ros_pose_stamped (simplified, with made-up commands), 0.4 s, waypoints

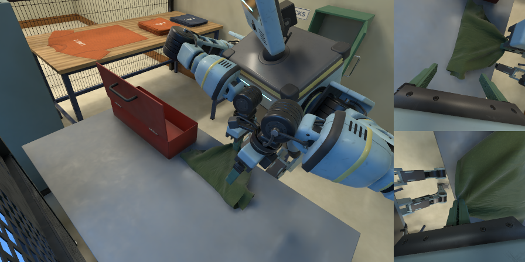R 287 88 46, -4 0 -100, 96 26 -4, 2. L 404 230 142, 5 -24 -97, -97 -26 1, 100. Base. Camera 739 483 610, -42 -62 -66, -86 51 7
right_pose: {position: {x: 0.2871, y: 0.0879, z: 0.0464}, orientation: {x: -0.608, y: -0.794, z: 0.014, w: 0.015}}
right_gripper: {position: 0.0020}
left_pose: {position: {x: 0.4045, y: 0.2297, z: 0.1416}, orientation: {x: 0.787, y: -0.604, z: 0.093, w: 0.079}}
left_gripper: {position: 0.0998}
base: {forward: 0.0000, left: 0.0000, turn_left: 0.000}

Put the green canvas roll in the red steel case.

right_pose: {position: {x: 0.2879, y: 0.0882, z: 0.0451}, orientation: {x: -0.608, y: -0.794, z: 0.014, w: 0.015}}
right_gripper: {position: 0.0000}
left_pose: {position: {x: 0.4006, y: 0.2151, z: 0.0184}, orientation: {x: 0.787, y: -0.604, z: 0.097, w: 0.079}}
